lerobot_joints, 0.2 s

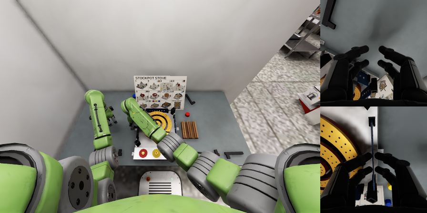R joints -44 23 25 48 140 116 95, 462 167 93, 2 0 -100, 0 100 0, 5, tips 18 -11 145, 18 10 146, -18 10 146, -18 -11 146. L joints 20 -9 50 70 58 -145 -108, 466 338 149, 0 -1 -100, 82 57 -1, 20, tips 19 18 146, 18 -18 147, -18 -18 147, -18 18 147. Torso joints 827. Base. Head 0 55. Camera 106 2 843, 57 0 -82, 0 -100 0
{"right_j1.pos": -44.2, "right_j2.pos": 23.1, "right_j3.pos": 24.7, "right_j4.pos": 47.6, "right_j5.pos": 140.3, "right_j6.pos": 116.1, "right_j7.pos": 95.2, "right_grip.pos": 4, "right_thumb_x.pos": 18.4, "right_thumb_y.pos": -10.6, "right_thumb_z.pos": 144.8, "right_index_x.pos": 18.4, "right_index_y.pos": 10.1, "right_index_z.pos": 145.5, "right_middle_x.pos": -18.4, "right_middle_y.pos": 10.2, "right_middle_z.pos": 146.0, "right_ring_x.pos": -18.4, "right_ring_y.pos": -10.6, "right_ring_z.pos": 145.9, "left_j1.pos": 20.1, "left_j2.pos": -8.9, "left_j3.pos": 50.2, "left_j4.pos": 70.1, "left_j5.pos": 58.3, "left_j6.pos": -145.3, "left_j7.pos": -107.5, "left_grip.pos": 16, "left_thumb_x.pos": 18.7, "left_thumb_y.pos": 18.0, "left_thumb_z.pos": 146.4, "left_index_x.pos": 18.4, "left_index_y.pos": -18.1, "left_index_z.pos": 146.6, "left_middle_x.pos": -18.4, "left_middle_y.pos": -18.2, "left_middle_z.pos": 146.7, "left_ring_x.pos": -18.4, "left_ring_y.pos": 17.9, "left_ring_z.pos": 146.7, "t1.pos": 827.2, "forward.pos": 0.0, "left.pos": 0.0, "turn_left.pos": 0.0, "pan.pos": 0.1, "tilt.pos": 55.0}

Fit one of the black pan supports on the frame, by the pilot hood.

{"right_j1.pos": -44.2, "right_j2.pos": 22.7, "right_j3.pos": 25.8, "right_j4.pos": 48.0, "right_j5.pos": 139.5, "right_j6.pos": 117.6, "right_j7.pos": 94.4, "right_grip.pos": 6, "right_thumb_x.pos": 18.4, "right_thumb_y.pos": -12.2, "right_thumb_z.pos": 146.4, "right_index_x.pos": 18.4, "right_index_y.pos": 11.9, "right_index_z.pos": 146.0, "right_middle_x.pos": -18.4, "right_middle_y.pos": 12.8, "right_middle_z.pos": 146.0, "right_ring_x.pos": -18.4, "right_ring_y.pos": -12.5, "right_ring_z.pos": 146.4, "left_j1.pos": 19.6, "left_j2.pos": -9.6, "left_j3.pos": 51.8, "left_j4.pos": 69.9, "left_j5.pos": 58.7, "left_j6.pos": -145.5, "left_j7.pos": -104.8, "left_grip.pos": 16, "left_thumb_x.pos": 18.7, "left_thumb_y.pos": 18.2, "left_thumb_z.pos": 146.5, "left_index_x.pos": 18.4, "left_index_y.pos": -18.4, "left_index_z.pos": 146.7, "left_middle_x.pos": -18.4, "left_middle_y.pos": -18.5, "left_middle_z.pos": 146.8, "left_ring_x.pos": -18.4, "left_ring_y.pos": 18.6, "left_ring_z.pos": 146.5, "t1.pos": 827.4, "forward.pos": 0.0, "left.pos": 0.0, "turn_left.pos": 0.0, "pan.pos": 0.1, "tilt.pos": 55.0}
